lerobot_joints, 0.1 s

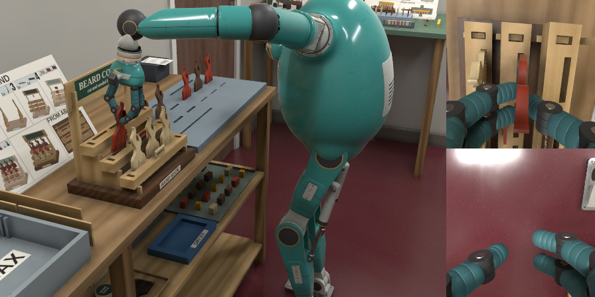R joints -3 60 -73 91 6 -31 -15, 18 -390 492, 2 -2 -100, 0 100 -2, 21, tips 0 -20 146, 12 18 146, -12 18 146. L joints 110 110 -111 71 -73 78 -20, 355 696 1065, 16 8 -98, 99 1 17, 2, tips 0 10 145, 12 -9 146, -12 -9 146. Torso joints 488. Base. Camera -377 1788 1586, 35 -83 -43, -92 -38 -1
{"right_j1.pos": -3.3, "right_j2.pos": 59.6, "right_j3.pos": -73.4, "right_j4.pos": 90.5, "right_j5.pos": 6.4, "right_j6.pos": -31.3, "right_j7.pos": -14.8, "right_grip.pos": 17, "right_thumb_x.pos": 0.0, "right_thumb_y.pos": -19.6, "right_thumb_z.pos": 145.7, "right_index_x.pos": 11.5, "right_index_y.pos": 18.4, "right_index_z.pos": 146.5, "right_middle_x.pos": -11.5, "right_middle_y.pos": 18.4, "right_middle_z.pos": 146.5, "left_j1.pos": 110.2, "left_j2.pos": 110.0, "left_j3.pos": -111.4, "left_j4.pos": 71.3, "left_j5.pos": -73.0, "left_j6.pos": 78.1, "left_j7.pos": -19.8, "left_grip.pos": 2, "left_thumb_x.pos": 0.0, "left_thumb_y.pos": 10.2, "left_thumb_z.pos": 144.8, "left_index_x.pos": 11.5, "left_index_y.pos": -8.8, "left_index_z.pos": 146.2, "left_middle_x.pos": -11.5, "left_middle_y.pos": -9.0, "left_middle_z.pos": 145.8, "t1.pos": 487.7, "forward.pos": 0.0, "left.pos": 0.0, "turn_left.pos": 0.0}

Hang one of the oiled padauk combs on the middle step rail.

{"right_j1.pos": -3.3, "right_j2.pos": 59.6, "right_j3.pos": -73.4, "right_j4.pos": 90.5, "right_j5.pos": 6.4, "right_j6.pos": -31.3, "right_j7.pos": -14.8, "right_grip.pos": 17, "right_thumb_x.pos": 0.0, "right_thumb_y.pos": -19.6, "right_thumb_z.pos": 145.7, "right_index_x.pos": 11.5, "right_index_y.pos": 18.3, "right_index_z.pos": 146.4, "right_middle_x.pos": -11.5, "right_middle_y.pos": 18.3, "right_middle_z.pos": 146.4, "left_j1.pos": 109.9, "left_j2.pos": 110.3, "left_j3.pos": -111.5, "left_j4.pos": 71.8, "left_j5.pos": -73.1, "left_j6.pos": 77.8, "left_j7.pos": -19.7, "left_grip.pos": 0, "left_thumb_x.pos": 0.0, "left_thumb_y.pos": -10.7, "left_thumb_z.pos": 133.3, "left_index_x.pos": 11.5, "left_index_y.pos": 7.9, "left_index_z.pos": 138.1, "left_middle_x.pos": -11.5, "left_middle_y.pos": 6.9, "left_middle_z.pos": 138.0, "t1.pos": 487.7, "forward.pos": 0.0, "left.pos": 0.0, "turn_left.pos": 0.0}
